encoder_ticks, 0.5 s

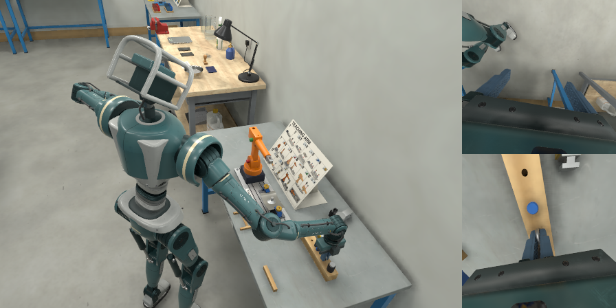R joints -4 59 12 55 60 -77 90, 286 -683 819, 1 -1 -100, 81 -58 1, 7. L joints 71 85 -96 129 72 -71 2, 300 344 930, 0 0 -100, 71 70 0, 110. Torso joints 483. Base. Camera -594 -762 1956, 65 43 -62, 58 -81 5
2005,2715,2179,2675,2729,1170,3070,7,2850,3018,950,3514,2864,1242,2065,110,483,0,0,2048

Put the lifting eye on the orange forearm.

1890,2776,2258,2864,2785,1088,3112,0,2851,3019,951,3514,2865,1241,2064,110,483,0,0,2048
